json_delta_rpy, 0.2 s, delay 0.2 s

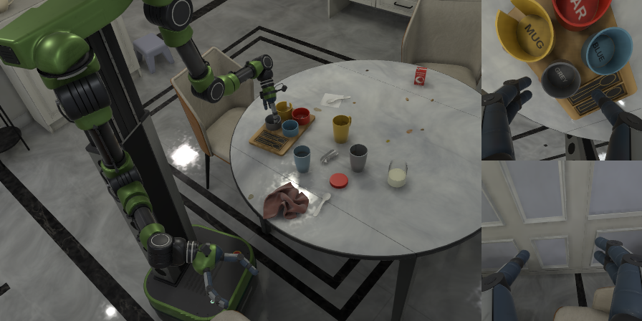R 555 -395 1114, 92 -28 -26, -29 -96 0, 100, tips 0 -59 145, 12 58 146, -12 58 146. L 223 569 844, 0 0 -100, 65 -76 0, 92, tips 0 55 145, 12 -54 146, -12 -54 146. Base. Camera 959 -865 2188, -39 59 -71, 90 42 -15

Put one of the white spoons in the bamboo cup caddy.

{"left": {"position": {"x": 0.3, "y": -0.3, "z": -16.1}, "grip": 0.63, "thumb": {"thumb_x": 0.0, "thumb_y": -8.3, "thumb_z": 0.0}, "index": {"index_x": 0.0, "index_y": 8.7, "index_z": 0.1}, "middle": {"middle_x": 0.0, "middle_y": 8.7, "middle_z": 0.1}}}
